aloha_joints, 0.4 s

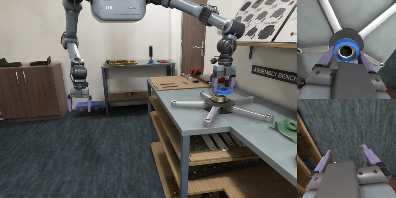R joints -42 12 -4 111 2 -68 21, 172 -295 -10, 4 -11 -99, -21 -97 10, 94. L joints 50 48 -65 67 -74 -21 89, 504 405 111, 0 0 -100, -19 -98 0, 76. Torso joints 542. Base. Camera 1268 -227 363, -91 29 -30, 31 95 -3
[0.880, 0.833, -1.128, 1.161, -1.294, -0.365, 1.556, 0.81, -0.731, 0.211, -0.073, 1.945, 0.034, -1.181, 0.372, 1.00, 0.542, 0.000, 0.000, 0.000]

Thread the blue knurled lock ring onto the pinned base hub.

[0.889, 0.808, -1.134, 1.116, -1.279, -0.368, 1.541, 0.70, -0.730, 0.209, -0.071, 1.944, 0.031, -1.182, 0.371, 1.00, 0.542, 0.000, 0.000, 0.000]
